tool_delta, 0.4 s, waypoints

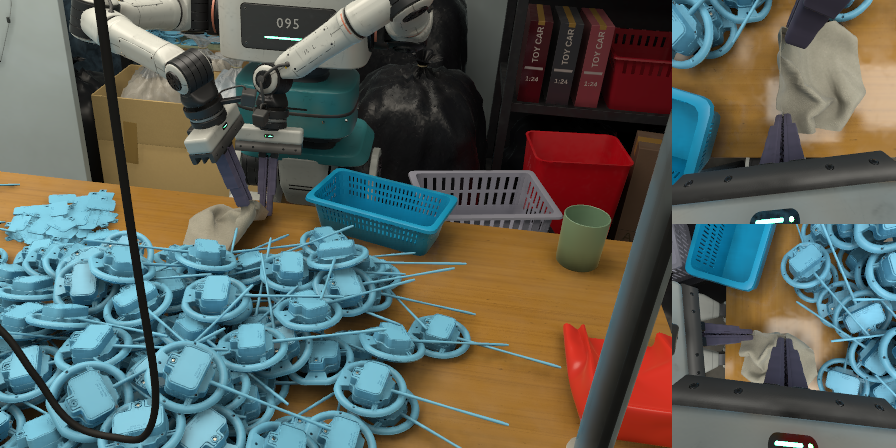R -151 650 1165, 30 95 8, -28 16 -95, 2. L -118 729 1262, -5 96 -26, -100 -4 2, 2. Camera 749, 2 52 86, 100 -3 0

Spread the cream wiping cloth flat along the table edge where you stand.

R472508471492502500498 L510500453490501543498
